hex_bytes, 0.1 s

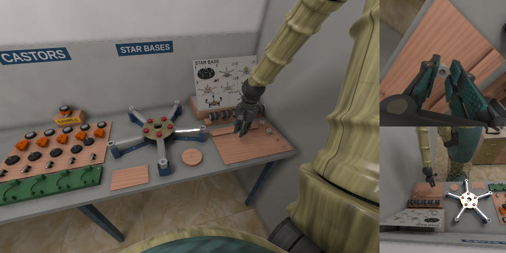R 251 516 551, 1 100 0, -60 0 80, 21. Base. Head -24 42. Camera 624, 0 66 75, 100 0 0

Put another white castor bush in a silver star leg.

8F28B47DF7FD800772E5F800800800800800
